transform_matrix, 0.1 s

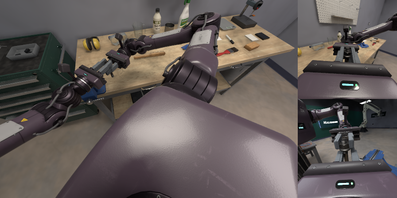R 428 -266 216, 3 100 0, 100 -3 1, 20. L 423 -287 249, -2 -100 0, -100 2 -1, 21. Camera 87 -61 560, 23 -43 -87, -88 -47 0
right matrix: -0.005 1.000 0.029 0.428 -0.004 -0.029 1.000 -0.266 1.000 0.005 0.004 0.216; gripper: 0.020
left matrix: -0.007 -1.000 -0.022 0.423 0.000 0.022 -1.000 -0.287 1.000 -0.007 0.000 0.249; gripper: 0.021

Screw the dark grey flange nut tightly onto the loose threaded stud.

right matrix: -0.005 0.999 0.032 0.428 -0.001 -0.032 0.999 -0.289 1.000 0.005 0.002 0.216; gripper: 0.019
left matrix: 0.000 -0.999 -0.033 0.419 0.002 0.033 -0.999 -0.287 1.000 0.000 0.002 0.250; gripper: 0.000
